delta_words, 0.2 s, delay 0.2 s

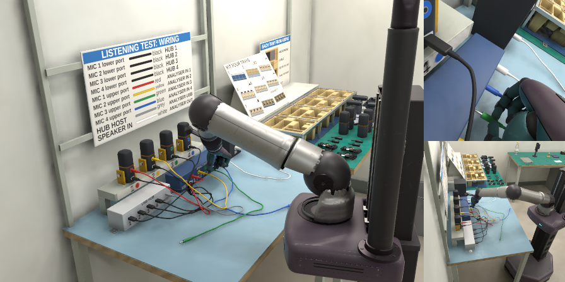R -24 701 1516, -19 98 1, 52 9 85, 0, tips 18 36 106, 19 53 108, 7 45 63, -10 43 56, -22 42 50. Base. Camera 729, -2 35 94, 100 4 0

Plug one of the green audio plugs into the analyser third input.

R left 6 away 4 open 1t502516491i504484488m500499500r500500500l500500500 B500500500
